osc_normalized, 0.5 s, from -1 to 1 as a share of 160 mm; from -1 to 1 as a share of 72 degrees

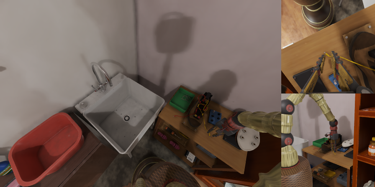R 527 -56 58, 1 -1 -100, 38 92 0, 22. Base. Head 39 54. Camera 34 237 841, 46 37 -81, 62 -78 0

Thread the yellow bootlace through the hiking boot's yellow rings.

[0.065, 0.070, -0.032, -0.005, 0.005, 0.731, 0.67, 0.000, 0.000, 0.000, 0.000, 0.000]
